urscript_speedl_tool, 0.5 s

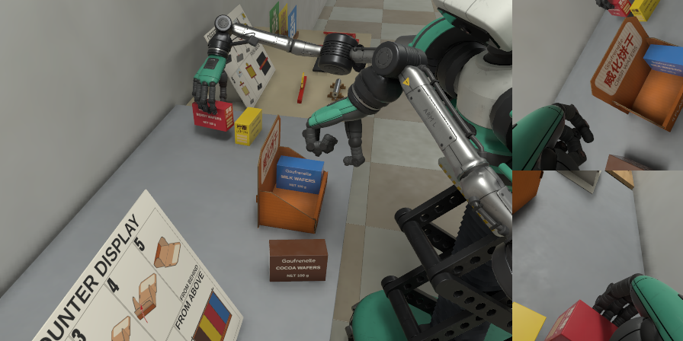R -115 573 1203, 5 100 -3, -43 -1 -90, 40, tips 16 18 124, 21 74 125, 4 74 126, -12 73 122, -27 71 109. L 131 443 695, -3 99 -16, 77 -8 -63, 29, tips 16 -16 107, 16 -77 107, 6 -44 74, -10 -41 66, -21 -39 60. Base. Camera 683, 0 55 83, 100 1 0

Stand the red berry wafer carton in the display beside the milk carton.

speedl(in_tool([0.004, 0.001, -0.042, 0.00, 0.00, 0.02]), a=5) # right
rq_move(186) # right
set_thumb([0.000, 0.000, 0.000]) # right
set_index([0.000, 0.000, 0.000]) # right
set_middle([0.000, 0.000, 0.000]) # right
set_ring([0.000, 0.000, 0.000]) # right
set_little([0.000, 0.000, 0.000]) # right
speedl(in_tool([0.000, 0.000, 0.000, 0.00, 0.00, 0.00]), a=5) # left
rq_move(178) # left
set_thumb([0.000, 0.000, 0.000]) # left
set_index([0.000, 0.000, 0.000]) # left
set_middle([0.000, 0.000, 0.000]) # left
set_ring([0.000, 0.000, 0.000]) # left
set_little([0.000, 0.000, 0.000]) # left
set_base([0.000, 0.000, 0.000])
